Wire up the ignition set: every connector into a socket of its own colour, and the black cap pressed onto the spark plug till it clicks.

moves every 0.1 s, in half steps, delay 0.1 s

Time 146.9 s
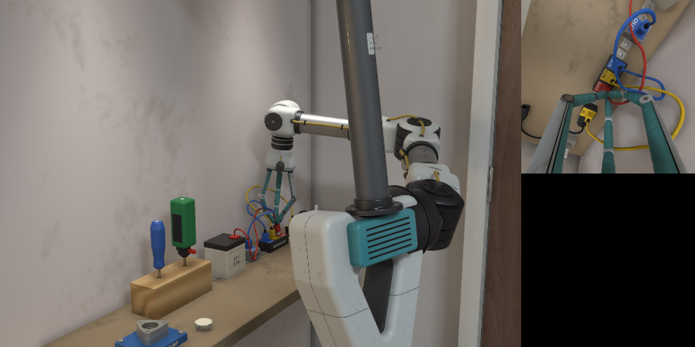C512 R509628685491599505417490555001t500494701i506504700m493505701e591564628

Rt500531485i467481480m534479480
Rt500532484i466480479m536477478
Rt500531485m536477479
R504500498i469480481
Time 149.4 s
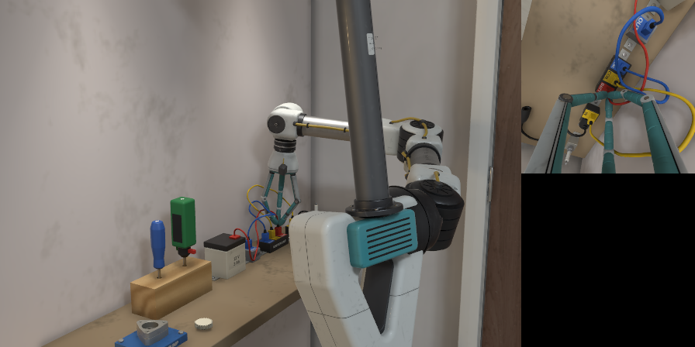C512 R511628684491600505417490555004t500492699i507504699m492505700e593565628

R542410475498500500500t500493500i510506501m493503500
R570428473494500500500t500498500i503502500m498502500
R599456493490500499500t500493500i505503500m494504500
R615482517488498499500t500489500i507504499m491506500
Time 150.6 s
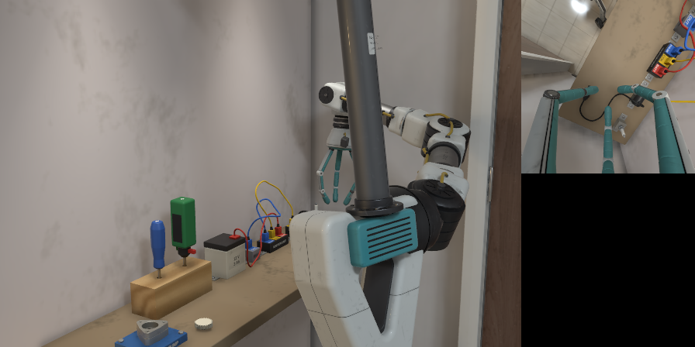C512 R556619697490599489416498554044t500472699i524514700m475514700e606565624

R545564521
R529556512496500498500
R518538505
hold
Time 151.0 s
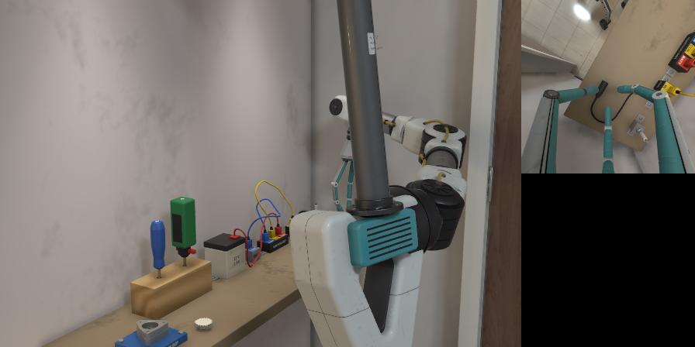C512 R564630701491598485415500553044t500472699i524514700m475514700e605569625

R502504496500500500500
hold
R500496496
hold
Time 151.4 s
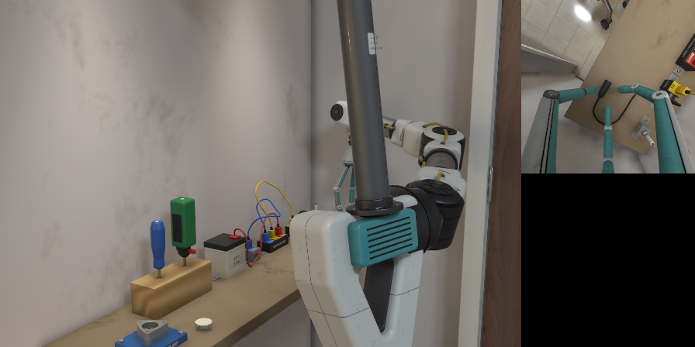C512 R564631701491598485415500553044t500472699i524514700m475514700e605569625

R498496496
hold
R498500494
R498514494
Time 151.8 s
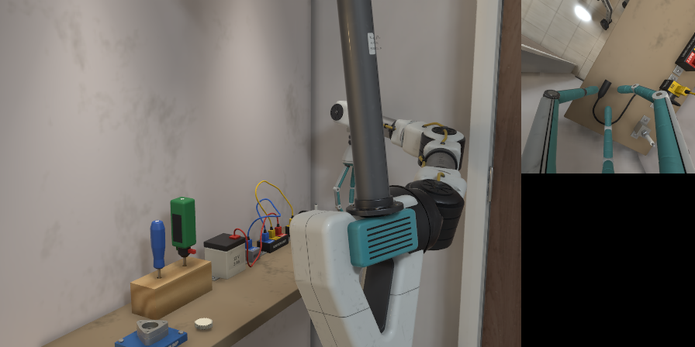C512 R564631701491598485415500553044t500472699i524514700m475514700e605569625

R499532492
R499544492e500514502
R499546492
R499540492
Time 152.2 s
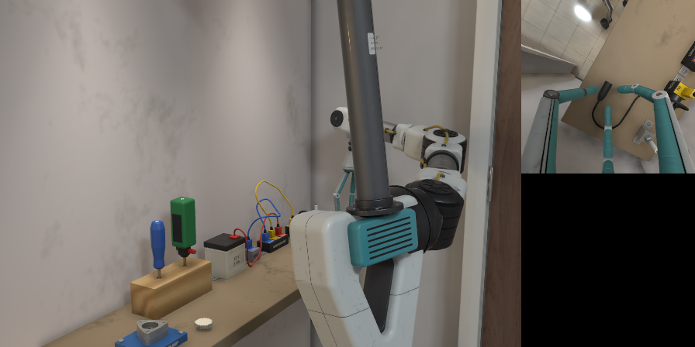C512 R564638700491598485415500553044t500472699i524514700m475514700e606571625

R499532492
hold
hold
hold
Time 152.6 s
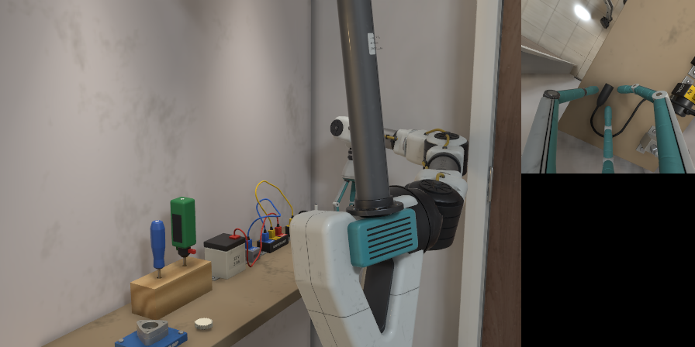C512 R564642700491598485415500553044t500472699i524514700m475514700e607573625

R500498496t500502500i498499500m502498500
Rt500504499i494497498m505497498
Rt500512497i483490495m516491495
R500498496t500521493i473484489m527485490
Rt500519494i478487491
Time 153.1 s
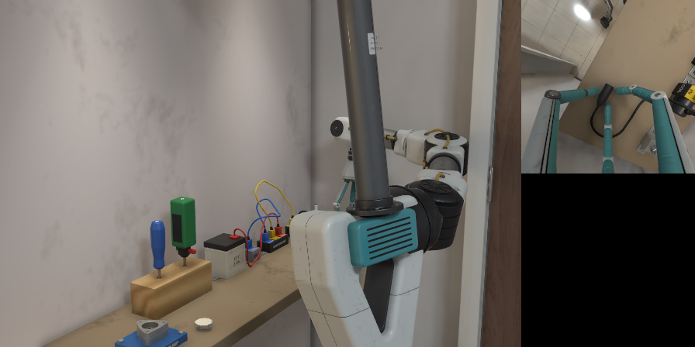C512 R564642700491598485415500553020t500480697i512507696m487508696e607573625

Rt500496503i512505504m489505505
R498498496t500494503i512502506m489502505
R498500496t500504500i498494501m503494500
Rt500518493i477486490m524486490
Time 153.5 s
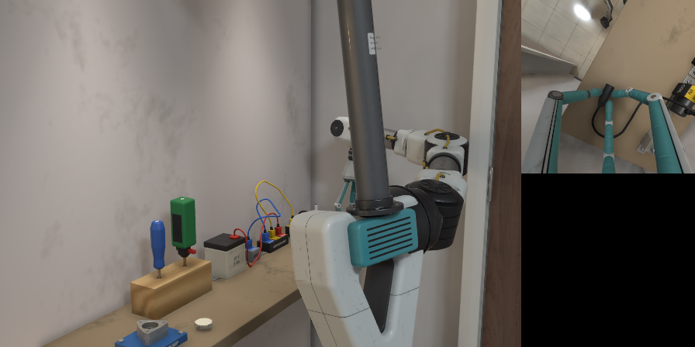C512 R564642700491598485415500553026t500478699i515509699m484509699e607573625

Rt500523491i471483486m529483486
Rt500523491i480486490m521484489
R500498496t500524491i481483489m516483490
Rt500525491i481481489m517482490
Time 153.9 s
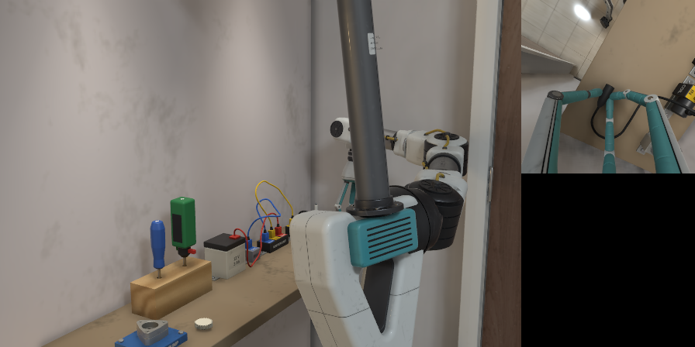C512 R564643700491598485415500553010t500481697i505506696m496506695e607573625

Rm516481490
Rt500524491i481480489
R500488496t500523492i482479489m515480491
R500474496
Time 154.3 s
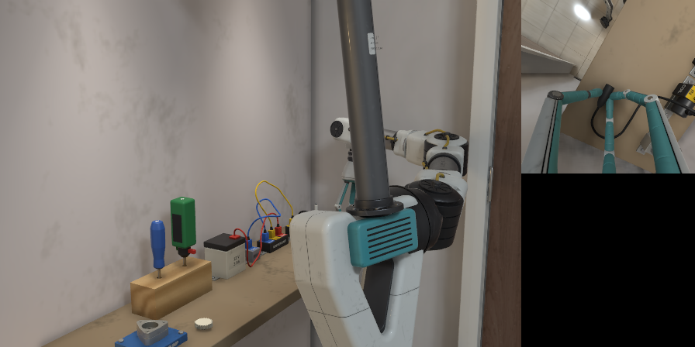C512 R564643700491598485415500553009t500481697i505506696m496506696e607573625

R500454496
R498440496i483479489m514481490
R498434496
R498436496t500525491i484479489
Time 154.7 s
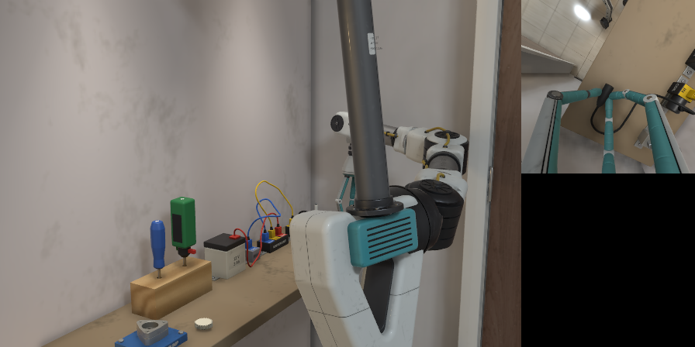C512 R564636700491598485415500553009t500480698i505505696m496504696e606571625

R500454496i485479490m513481491
R498472496
hold
Ri486479490m512481492
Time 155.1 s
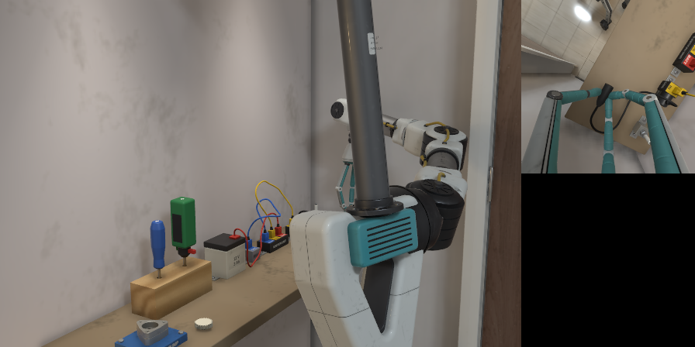C512 R564629700491598485415500553009t500479698i505504696m496504696e605569625

hold
Ri487479490m511481492
hold
R498490498506496502500t500527490i488478490m510481492
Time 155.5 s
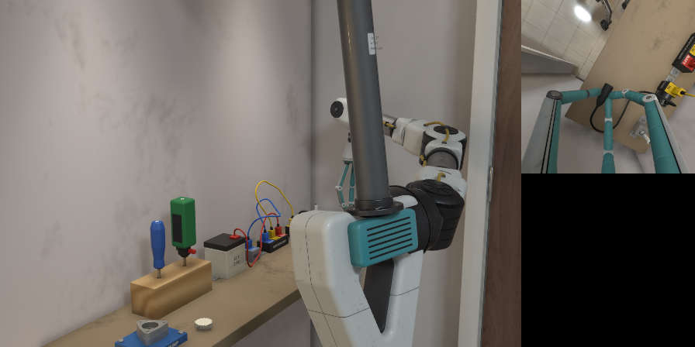C512 R564629700491598485415500553009t500479698i505504696m496503696e605569625

R494478500516492505500
R492468503525486510500i489478490m509481492e548496479
R490464503533482512500
R490464503537478513500m508481492
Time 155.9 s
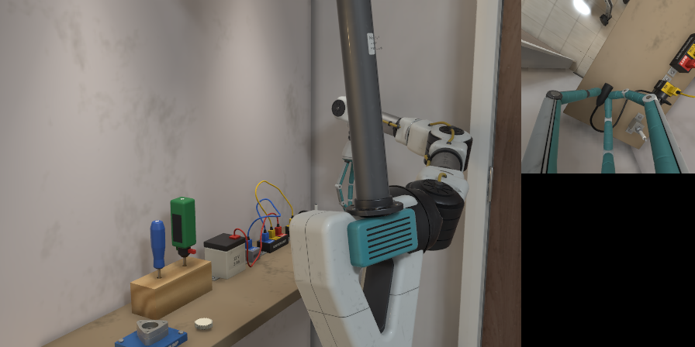C512 R563626702488599493413493549009t500478698i505503696m495503696e612568622

R490466501539478511500i490478491m507481493
R490466501541478511500
R488466503541478511500
R486470505541478509500
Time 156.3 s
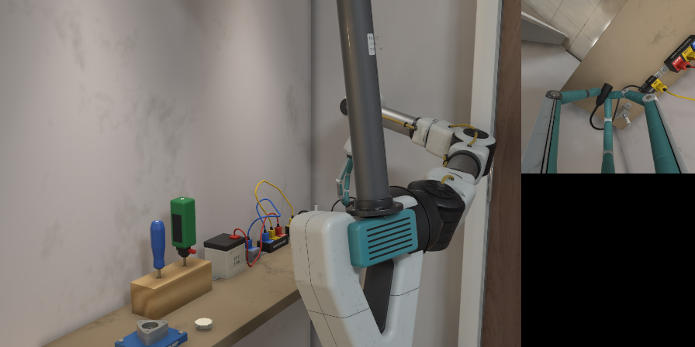C512 R561621704481597514409478534009t500478698i505503696m495503696e624571617

R485472507542478507500
R483476509544478505500
R481476511544480505500
R481480511544480503500m506480493
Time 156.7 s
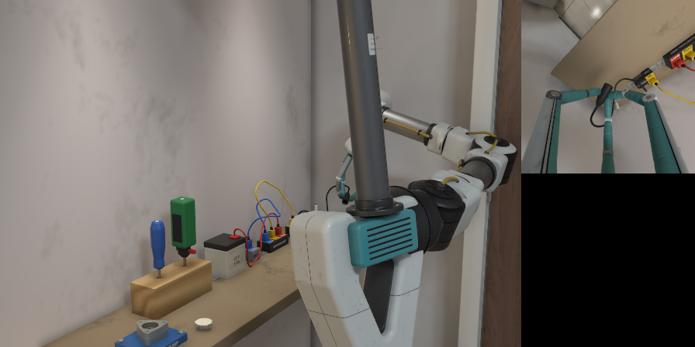C512 R558617707475591534406468515009t500478698i505503696m495503696e632575611

R479484512544480503500
R479488514544482501500
R477492514544482501500
R477494516544484499500
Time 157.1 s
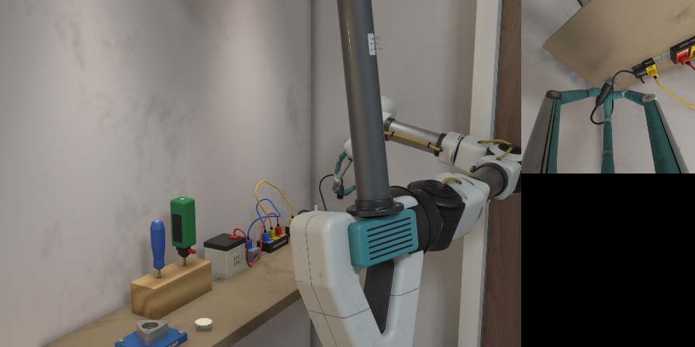C512 R554614711469580552406466497009t500478698i505503696m495502696e638579607

R475496516546484499500
R475498516546484497500
R475500516546486495500
R475500518546486495500
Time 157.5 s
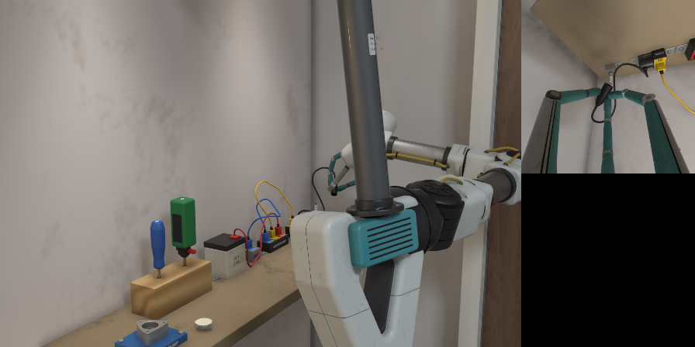C512 R550613716464564568407470480009t500478698i505503696m495502696e642582604

R475502518546488495500
R475506518546488495500
R475508518547490493500
R475510518549492494500
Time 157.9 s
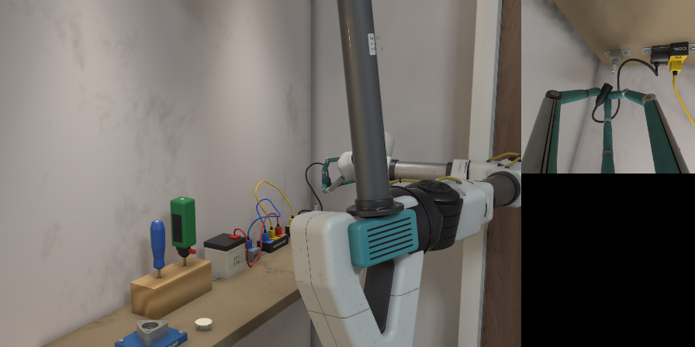C512 R546612720461546580408480467009t500478698i505503696m495502696e643583602

R475512518549492492500
R475518518545492491500
R474524520539494493500
R477534518529496494500
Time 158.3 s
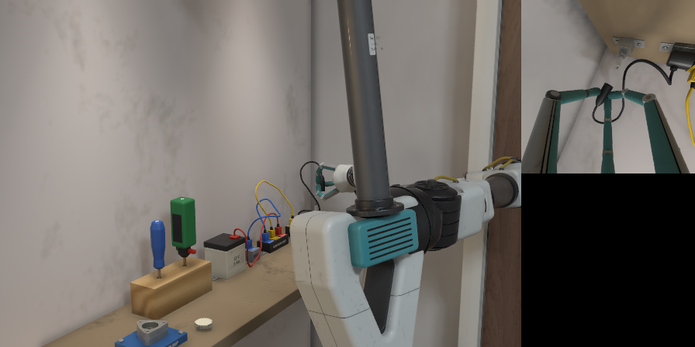C512 R542614725460526588408494460009t500478698i505503696m495502696e641585605

R481542515
R489536507508498499500
R496520502
Rt500529489i491479492m506481494
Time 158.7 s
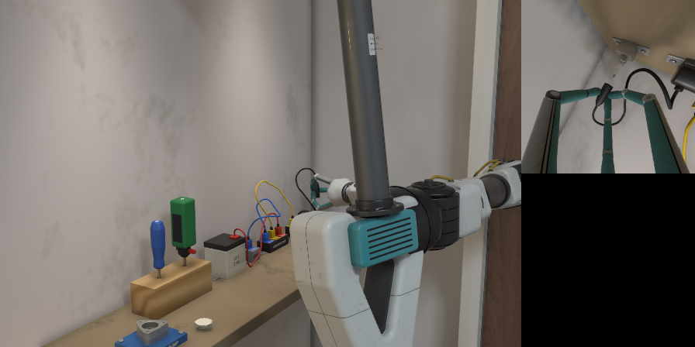C512 R539620727459518589409499459009t500478698i505503696m495502696e638586608

hold
hold
hold
hold
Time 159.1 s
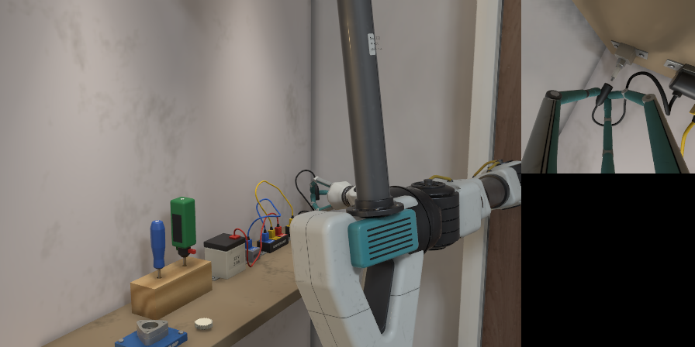C512 R539621728459518589409499458009t500478698i505503696m495502696e638586608

hold
R498492498
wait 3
R500502494498500496500t500535486i487477489m510479491
R501510492497500492500t500537484i485475487m513477489
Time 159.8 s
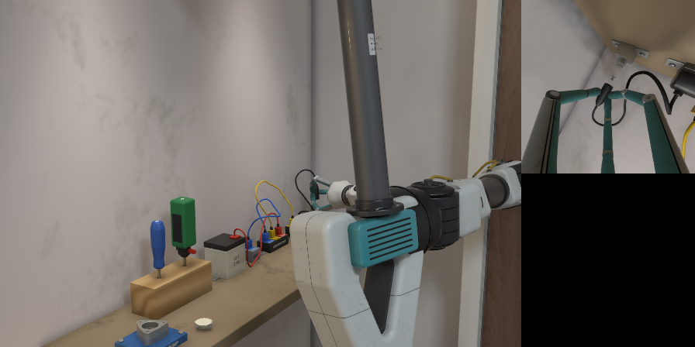C512 R539621728459518589409499458009t500478698i505503696m495502696e637586608

R500512494497500492500t500535485i484475487
R500510496i485474487
R500510496
R500510496m511477490
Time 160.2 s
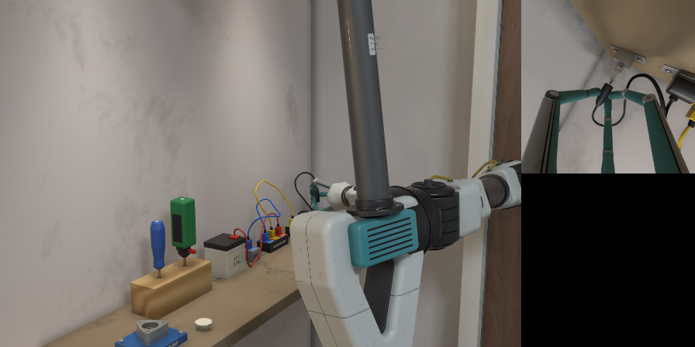C512 R539623727460521589409502458009t500478697i505503696m495502696e637586608

R498510496
R498512496
R500512496
R500514496
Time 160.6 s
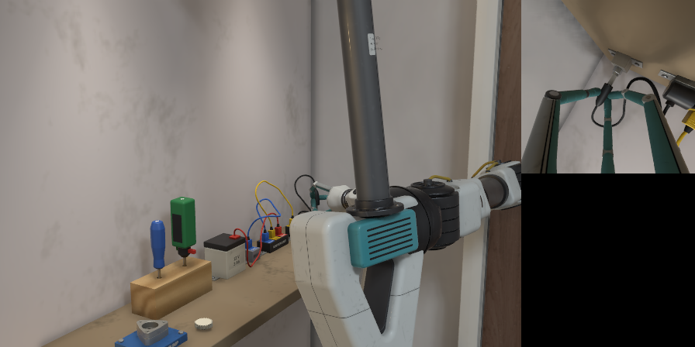C512 R539625727460521589409502458009t500478697i504503696m495502696e637587608

R500518498i487474488m511476490
R498520498t500533488i471482481m531484481
R500512498
hold
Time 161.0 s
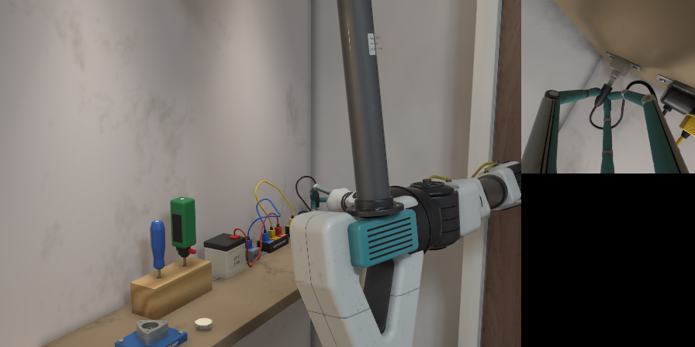C512 R539627727460521589409502458008t500479697i503504696m495503696e636587608

Rt500531489m530481482
hold
hold
Rm529482483
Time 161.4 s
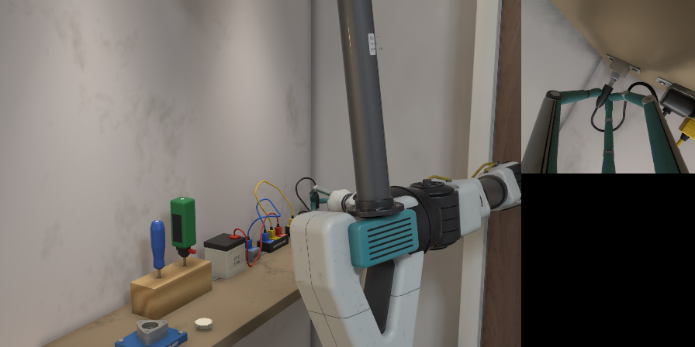C512 R539628727460521589409502458008t500480697i502505696m496504695e636587609

hold
R496498496
R496496496t500524492i479485487m522486488
Rt500508498i492495497m508495497
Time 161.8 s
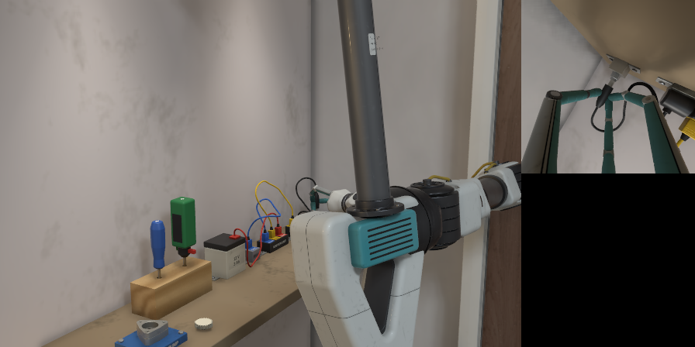C512 R539628727460521589409502458008t500480697i502505696m496504695e636587609

Rt500499500i501500500m499500500
Rt500499500i501501500m499500500
Rt500499500i501501500m499500500
Rt500499500i501501500m498501500
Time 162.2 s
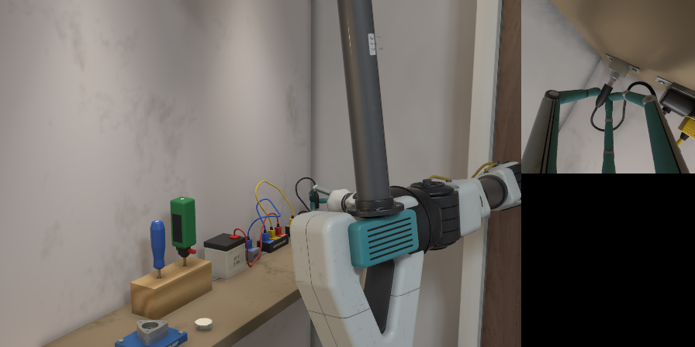C512 R539628727460521589409502458013t500476698i504506696m494505696e636587608

Rt500495500i506503500m493504500
Rt500492501i514506502m487507502
Rt500492502i515506503m487506503
Rt500497501i512504502m491504502
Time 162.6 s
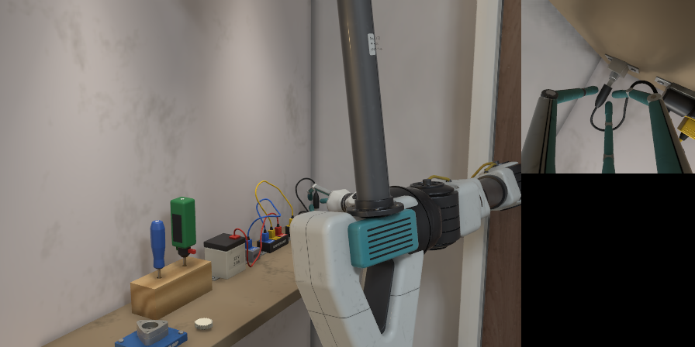C512 R539628727460521589409502458036t500468699i517511698m482511698e636587608

R500492498498500500500t500501501m495502502
R500488500486500495500t500504500e500488502
R500482502473500488500t500504500e498480504
R500478504463500483500t500504500i501500500
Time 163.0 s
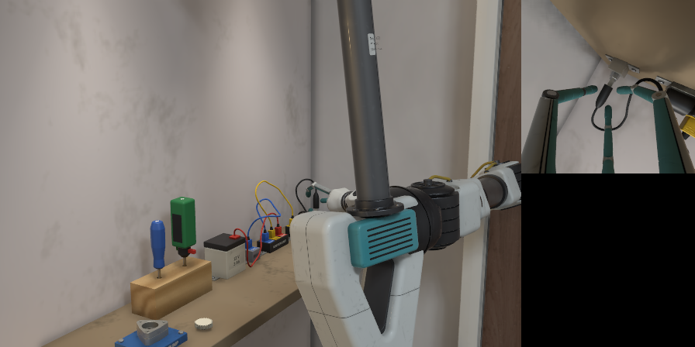C512 R539627728460528588409502458041t500471699i522513699m477514700e637586608

R500478502459500481500t500501500
R498482502455500481500t500501500i498499500m504498499
R498484504455502481500t500506498i491495498m510494497
R496484502453500478500t500501500i499500500m501499499
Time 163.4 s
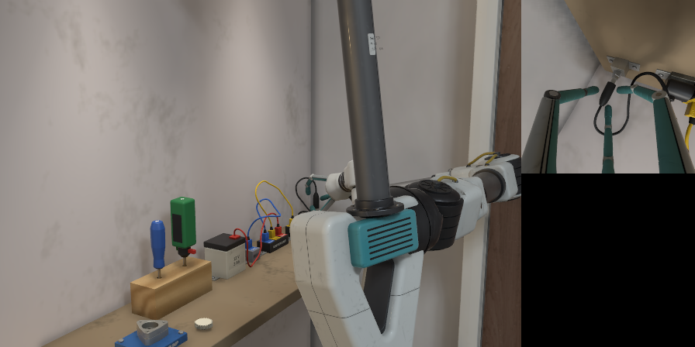C512 R540626729464551578409501458034t500475699i520511699m481511699e634581611

R496484504453500478500t500507499i493496498m507495498
R496482504453500478500t500499501i504502501m495502501
R496484504453502478500
R496484504453502478500e408442545
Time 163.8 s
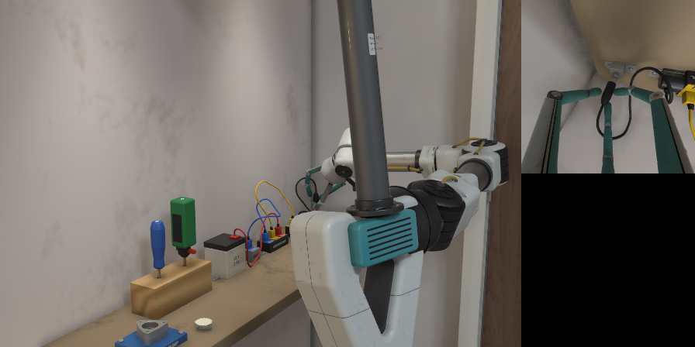C512 R540625729473576560409501458034t500476699i520512699m480511699e624574617

R496482506453502480500m498502501e394440546
R498482506453500480500
R495482508453500480500m499501501
R496482506457500481500
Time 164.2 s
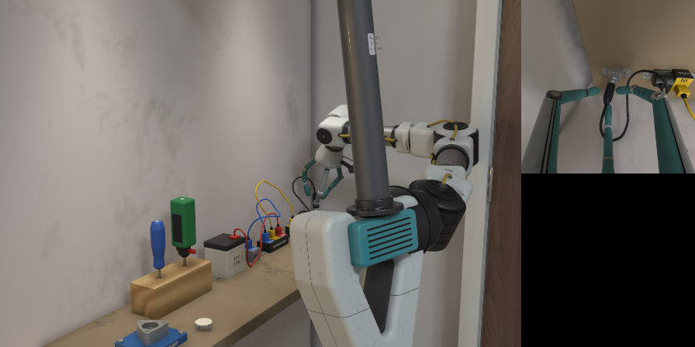C512 R540624730481590540409500458035t500476699i521512699m480512699e607564624

R494484506459502481500
R496488502467502484500
R496490498479502490500
hold
